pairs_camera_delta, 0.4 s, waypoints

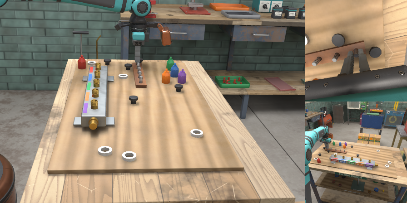R -65 -183 1614, -5 92 39, -9 -40 91, 13. Camera 525, 5 -92 -40

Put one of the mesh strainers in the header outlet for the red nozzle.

position x=+0 y=-4 z=-3 rotation rx=+0.3 ry=+0.0 rz=+0.1 grip=-5
